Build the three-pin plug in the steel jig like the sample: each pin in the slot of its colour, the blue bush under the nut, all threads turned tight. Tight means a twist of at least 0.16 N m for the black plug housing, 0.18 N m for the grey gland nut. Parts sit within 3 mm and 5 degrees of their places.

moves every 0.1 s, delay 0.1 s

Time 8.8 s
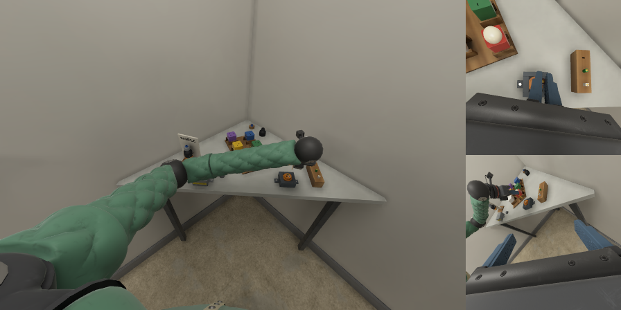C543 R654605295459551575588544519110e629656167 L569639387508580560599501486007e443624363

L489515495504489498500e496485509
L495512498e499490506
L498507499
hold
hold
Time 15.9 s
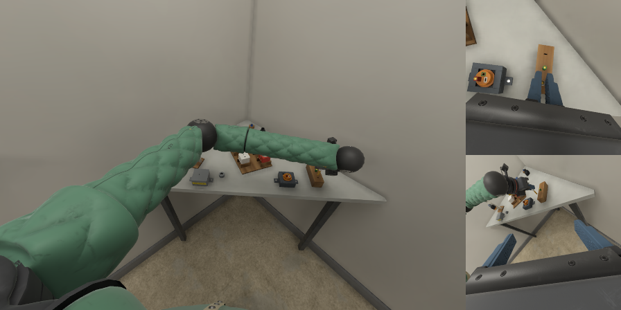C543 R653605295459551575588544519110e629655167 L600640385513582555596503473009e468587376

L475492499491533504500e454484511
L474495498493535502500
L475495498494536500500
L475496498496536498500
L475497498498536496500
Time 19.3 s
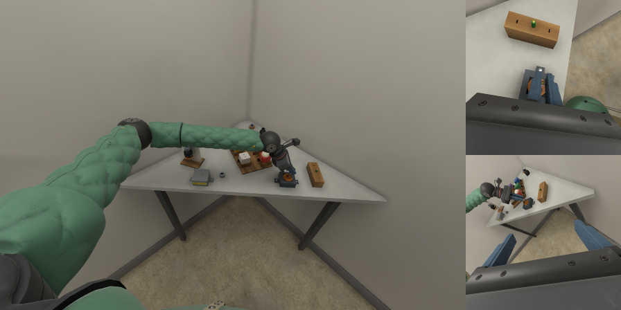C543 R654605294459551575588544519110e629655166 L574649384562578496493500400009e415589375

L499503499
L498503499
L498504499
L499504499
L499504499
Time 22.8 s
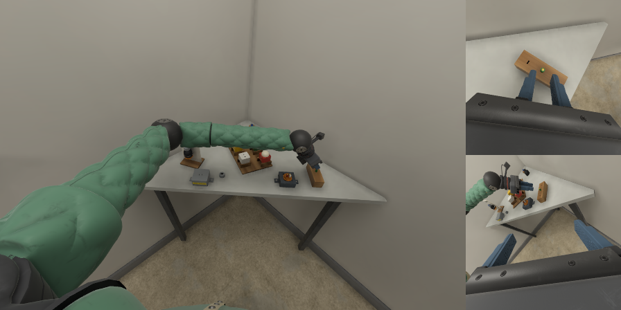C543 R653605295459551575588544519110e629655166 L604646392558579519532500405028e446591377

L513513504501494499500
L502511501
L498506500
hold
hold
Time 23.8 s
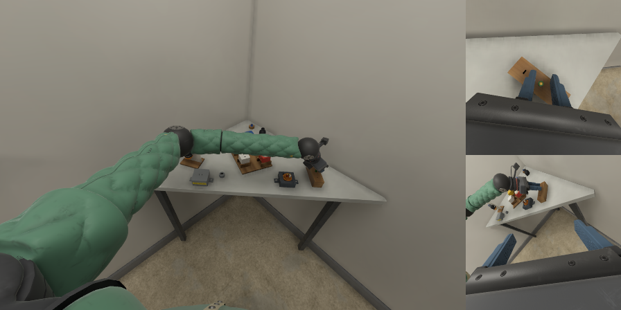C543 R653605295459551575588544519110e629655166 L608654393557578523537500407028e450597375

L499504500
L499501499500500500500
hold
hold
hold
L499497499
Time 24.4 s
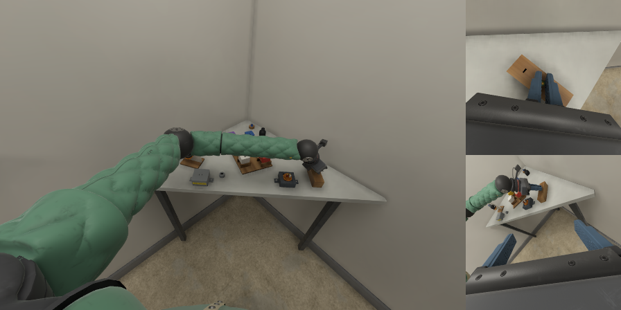C543 R653605295459551575588544519110e629655166 L608655393558578523537500407009e450598375

L499494499
L499488499
L499480500
L498473499e503487504
L495471499499497501500e502484505
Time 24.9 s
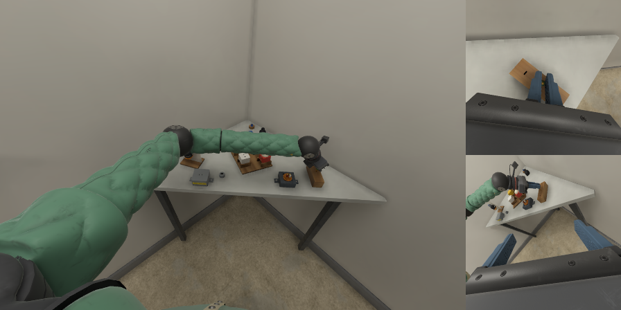C543 R653605294459551575588544519110e629655166 L608648393558578523537500407009e450594376

L490471498499493502500e501484505
L479478498497484503500
L469484497496475505500
L462490496497470505500
L460493496498468504500
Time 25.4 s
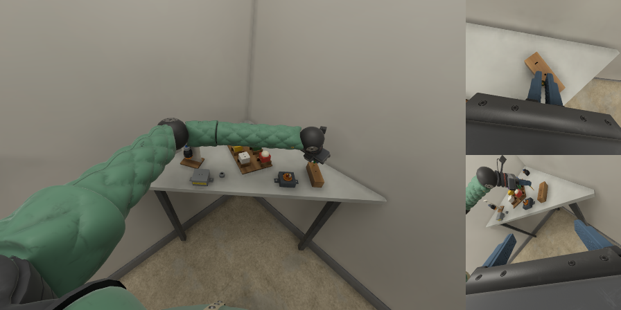C543 R653605294459551575588544519110e629655166 L596638392542583536566499425009e446590378

L459496496500466502500
L459497496502466501500e499506498
L461498496504467500500
L461501496506468499500
L469508496506475499500
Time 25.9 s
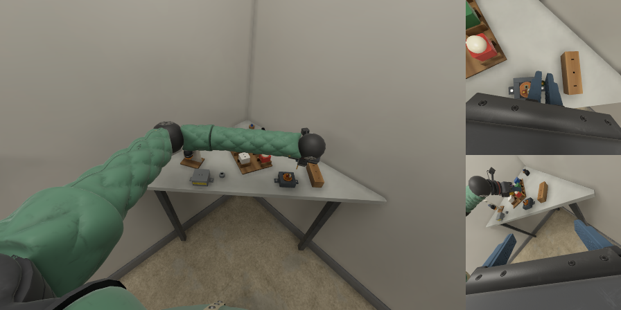C543 R654605295459551575588544519110e629655167 L575637391514581557597501476009e442594376

L478513497505483499500e502504499
L489514498502491499500e504494502
L496511499e504493502
L498506499e504496501
hold
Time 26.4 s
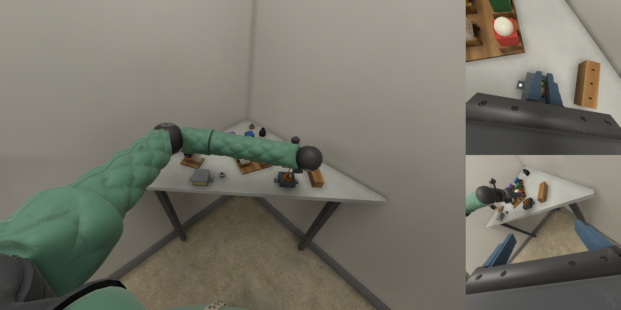C543 R654605295459551575588544519110e629656166 L569644390505578562600500492009e442593377

hold
hold
L499499499
L499501500
L499503500
L499504499
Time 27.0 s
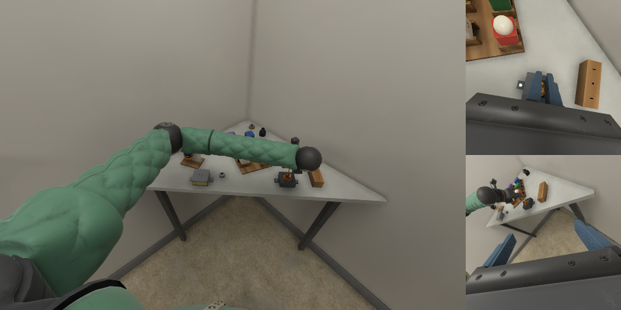C543 R654605295459551575588544519110e629655167 L569645390505579562600500492009e442594376

L499504499
L499504499
L499504499
L499504499
L499504499
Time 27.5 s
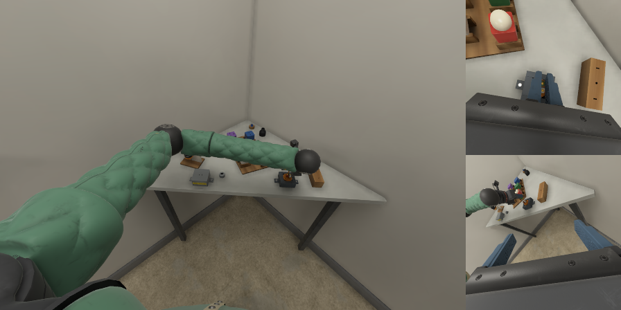C543 R654605295459551575588544519110e629655167 L569648390505578562600500492009e442595376

L499504500
L499504500
L499504499
L499504499
L499504499
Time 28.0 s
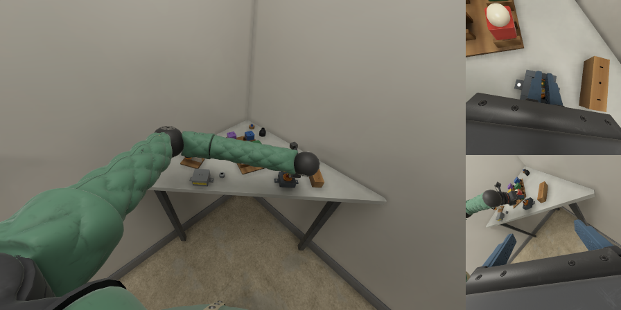C543 R654605295459551575588544519110e629655167 L569651390505579562600500492009e442597375

L499505499
L499505499
L499504499
L499504499
L499504499
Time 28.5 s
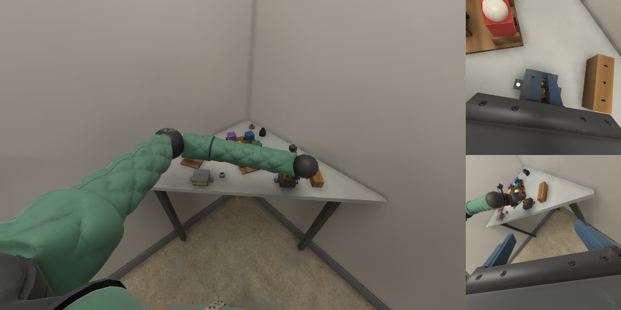C543 R654605295459551575588544519110e629655167 L569654390505579562600500492009e442599375

L499503499
hold
hold
L499498499
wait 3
L499498499500500500512
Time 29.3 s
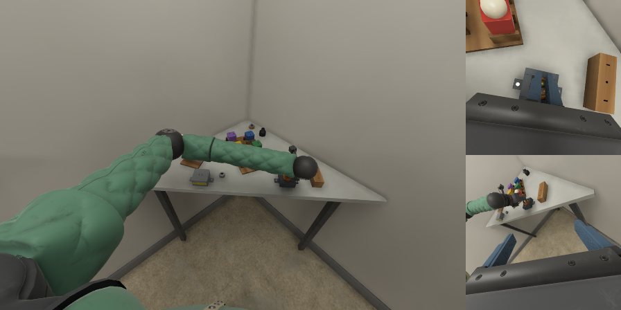C543 R654605295459551575588544519110e629655167 L570655390505579562600500492009e442599375

hold
hold
hold
L499497500
L498493500
L498487501
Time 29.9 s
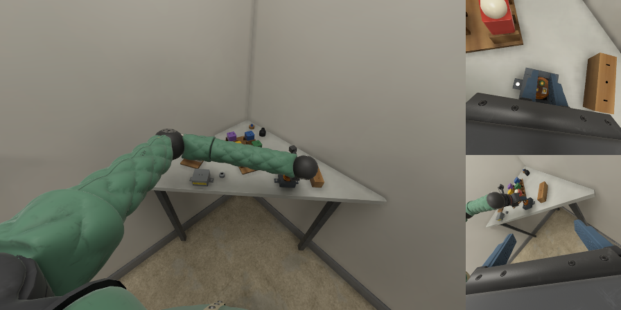C543 R654605295459551575588544519110e629655167 L570654390505579562600500492021e442599375

L498477504501499500500
L496471514500498500540
L493473529499496500540
L489480544499493500537
L488487554500492500500e499487504
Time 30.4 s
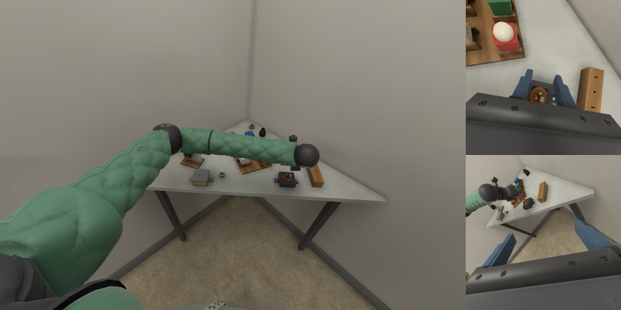C543 R654605295459551575588544519110e629656167 L568643400502579561600500496061e441592377

L487492560500491500500
L487495561500491499500
L487497561500491499500
L487499560500491500500
L487499561500491500500
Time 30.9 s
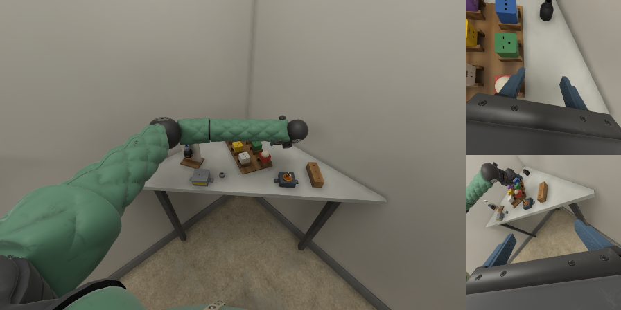C543 R654605294459551575588544519110e629655166 L562640432492580560599500513066e442588378

L487500561501491500500
L487501561501491500500
L487503559501492500500
L487505558502492500500
L488510554502492500500
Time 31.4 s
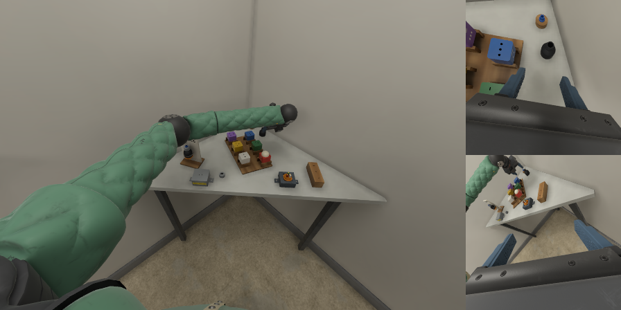C543 R654605294459551575588544519110e629655166 L555642466482579558595500530066e453586378

L491516543502494500500
L493521530502496500500
L496522516501498500500
L498518506
L498512501
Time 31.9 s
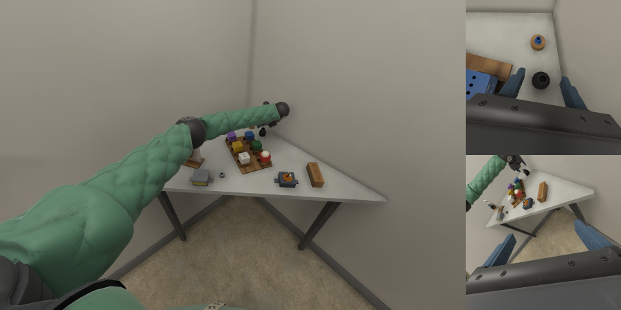C543 R653605294459551575588544519110e629655166 L552653484476579557592500538066e465589375

hold
hold
L500498498
hold
hold
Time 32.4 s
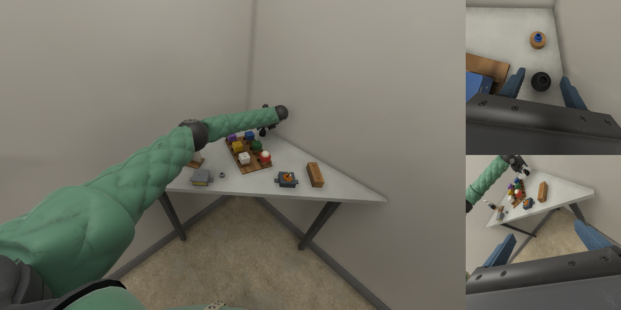C543 R653605294459551575588544519110e629655166 L552655484476578558593500538066e465590375

L499502499
L499506499
L499511499
L499514499
L498512498
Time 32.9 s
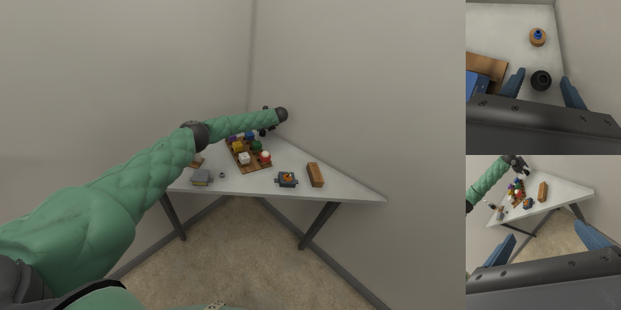C543 R653605294459551575588544519110e629655166 L552659484476578558593500538066e467592374

L498508498500499500500
L498503499
hold
hold
hold
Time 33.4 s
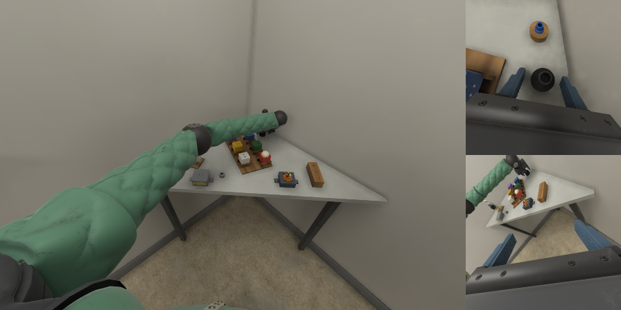C543 R653605294459551575588544519110e629655166 L552663484476578557592500539066e468593374

L499501498
L499503498500500499473
L499502498
hold
hold
L499497499
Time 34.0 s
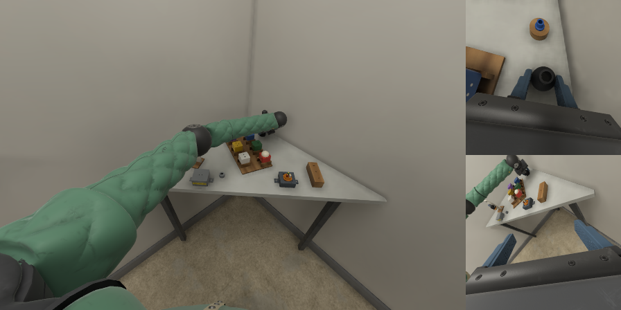C543 R653605294459551575588544519110e629655166 L552664483476579557592500539043e468594373

L499493499
L499486499
L498475499
L498466497500501500500
L499460492500502500500
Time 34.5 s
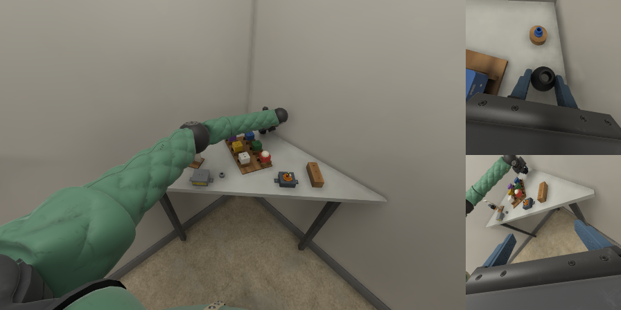C543 R653605294459551575588544519110e629655166 L551655483477578557592500538043e464590375

L502460484500503500500
L504464469499506500500
L507471455498509500500
L509480443498511500500e472496503
L511490437498512499500
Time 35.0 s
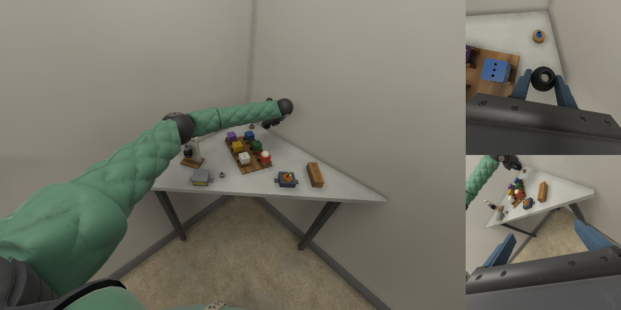C543 R653605294459551575588544519110e629655166 L556638461486579559597500523043e449584379

L511496437498513499500
L511497436498513500500
L511498435498513500500
L512498435499513500500
L512497434500514500500e491505498
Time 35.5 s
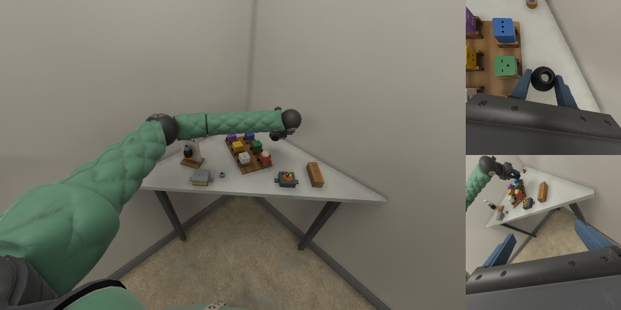C543 R654605294459551575588544519110e629655166 L561636430499580559600500502043e437586378

L511496434501514500500e495502499
L511497436501513500500e499503499
L511500436501513500500e503505499
L511505441501512500500
L509511449501510500500
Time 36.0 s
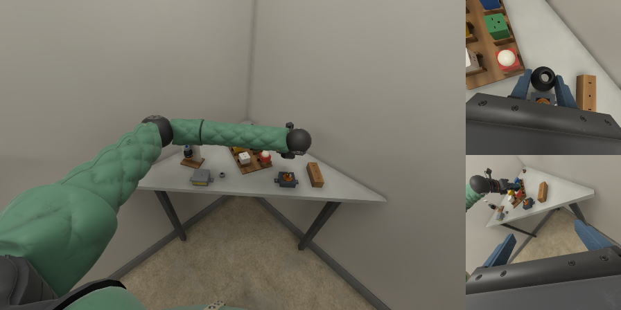C543 R654605295459551575588544519110e629655167 L568636397514579560597500477043e434588378

L506519464501507500500
L503522477501505499500
L501519489
L500514495
L499506499
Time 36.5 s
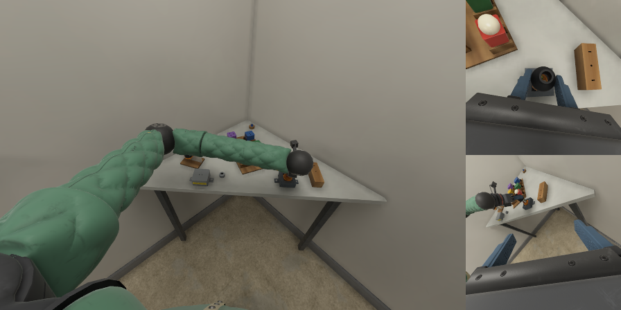C543 R654605295459551575588544519110e629655167 L570646386519578560595500470043e435595376

L499501499
hold
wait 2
L499500499
L499503499
L499504499
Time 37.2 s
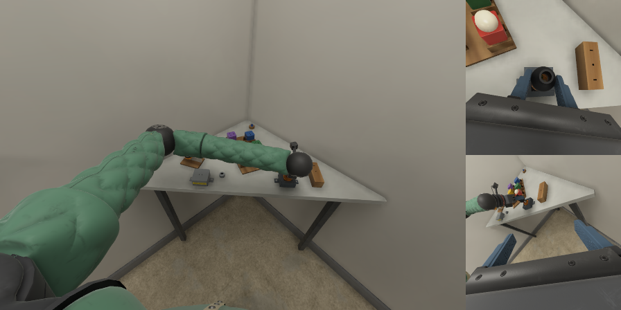C543 R654605295459551575588544519110e629655167 L570648386519578560595500470043e435596376

L499504499
L499504499
L498504499e503499500
L498503500e503499500
L499503500
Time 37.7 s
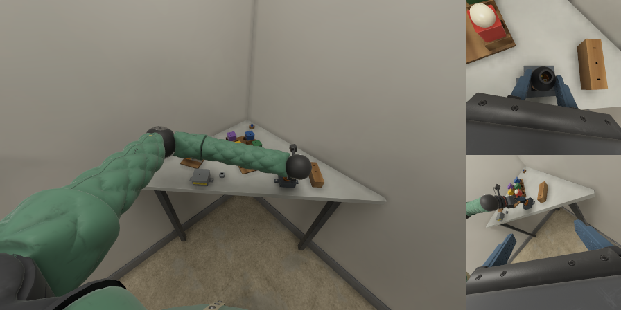C543 R654605295459551575588544519110e629655166 L569651386519578560595500470043e435596375

L499504499
L499503499
L499502499
L499501499
L499501499
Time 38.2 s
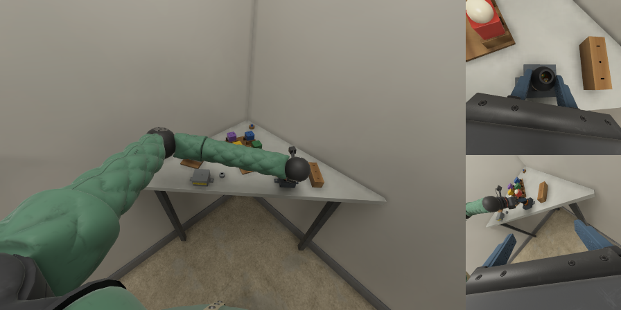C543 R654606295459551575588544519110e629656166 L570653386519578560595500470043e435598375

L499501500
L499501499
L499500499
L499501499
hold
L499498499
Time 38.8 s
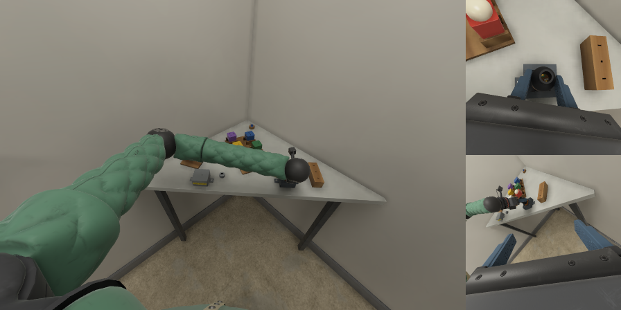C543 R654606295459551575588544519110e629656167 L570654386519578560595500470043e435598375

hold
hold
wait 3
L499499499500500500510
hold
hold
